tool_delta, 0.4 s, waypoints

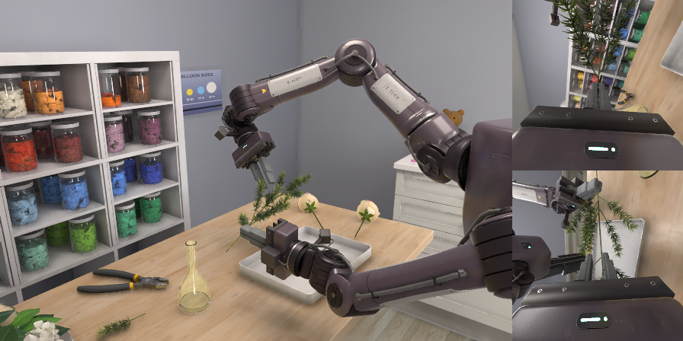R 21 312 972, 35 72 -60, -66 65 38, 18. L -27 371 805, -75 -11 65, 0 99 16, 2. Camera 532, 0 28 96, 100 2 0

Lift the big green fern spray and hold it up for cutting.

R505504456487522478514 L500496501496496500498
